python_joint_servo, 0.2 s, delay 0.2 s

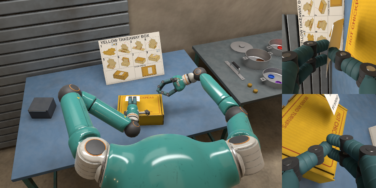R joints 69 34 -32 62 106 -71 -11, 608 -30 161, 4 86 -50, 83 25 49, 0, tips 0 -4 145, 12 5 146, -12 4 146. L joints 98 49 -110 132 -4 -100 123, 513 122 181, 97 0 -22, -22 0 -97, 0, tips 0 6 145, 12 -7 147, -12 -8 146. Torso joints 459. Base. Camera -354 75 1029, 74 0 -68, -2 -100 -3
right.servo_j([1.196, 0.597, -0.551, 1.084, 1.844, -1.235, -0.193])
right.gripper.move(0.000)
right.move_thumb(0.000, -0.004, 0.145)
right.move_index(0.012, 0.005, 0.146)
right.move_middle(-0.012, 0.004, 0.146)
left.servo_j([1.706, 0.862, -1.922, 2.310, -0.074, -1.750, 2.152])
left.gripper.move(0.000)
left.move_thumb(0.000, 0.006, 0.145)
left.move_index(0.012, -0.007, 0.147)
left.move_middle(-0.012, -0.008, 0.146)
torso.move(0.459)
base.move(0.000, 0.000, 0.000)

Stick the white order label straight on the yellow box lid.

right.servo_j([1.231, 0.503, -0.586, 1.012, 1.805, -1.180, -0.199])
right.move_thumb(0.000, -0.002, 0.144)
right.move_index(0.012, 0.004, 0.146)
right.move_middle(-0.012, 0.003, 0.146)
left.servo_j([1.695, 0.713, -1.855, 2.074, 0.018, -1.632, 2.134])
left.move_thumb(0.000, -0.002, 0.142)
left.move_index(0.012, 0.001, 0.144)
left.move_middle(-0.012, -0.002, 0.144)
